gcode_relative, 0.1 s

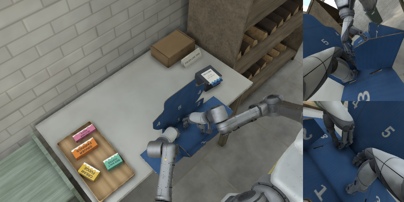R 556 -22 820, -3 -1 -100, 95 31 -3, 75, tips 11 4 133, 25 95 136, 6 97 135, -11 97 131. L 592 97 818, 20 -27 -94, -20 93 -31, 0, tips 18 -47 131, 25 -62 135, 6 -62 133, -11 -57 131. Base. Camera 81 634 2173, 46 -37 -81, -67 -74 -4

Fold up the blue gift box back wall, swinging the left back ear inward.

T1 G91 G1 X-0.3 Y-1.1 Z5.6 A0.0 B0.0 C0.0 S87.6
T1 M100 (thumb) 0.4 -2.0 0.2
T1 M100 (index) 1.0 3.1 0.0
T1 M100 (middle) 0.0 3.2 -1.0
T1 M100 (ring) 0.0 2.8 0.0
